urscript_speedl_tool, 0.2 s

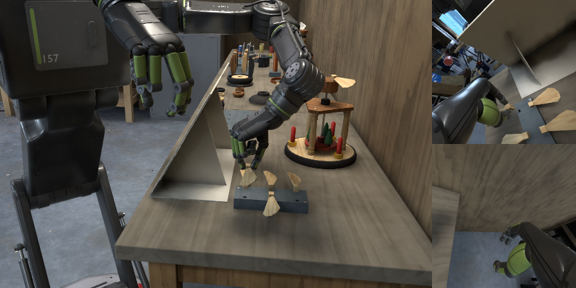R -77 144 534, 1 100 0, 75 0 -67, 45, tips 15 17 124, 24 77 126, 6 77 125, -10 40 66, -22 40 59. L 74 352 782, 0 100 0, 100 0 -2, 1, tips 15 -34 124, 16 -57 126, 7 -44 67, -10 -41 59, -22 -40 54. Base. Camera 464, 0 36 93, 100 -1 0

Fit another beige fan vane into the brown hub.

speedl(in_tool([0.000, 0.000, 0.000, 0.00, 0.00, 0.00]), a=5) # right
rq_move(136) # right
set_thumb([0.000, 0.000, 0.000]) # right
set_index([0.000, 0.000, 0.000]) # right
set_middle([0.000, 0.000, 0.000]) # right
set_ring([0.000, 0.000, 0.000]) # right
set_little([0.000, 0.000, 0.000]) # right
speedl(in_tool([0.052, 0.040, -0.158, -0.01, -0.01, -0.65]), a=5) # left
rq_move(253) # left
set_thumb([0.000, 0.000, 0.000]) # left
set_index([0.000, 0.000, 0.000]) # left
set_middle([0.000, 0.000, 0.000]) # left
set_ring([0.000, 0.000, 0.000]) # left
set_little([0.000, 0.000, 0.000]) # left
set_base([0.000, 0.000, 0.00])
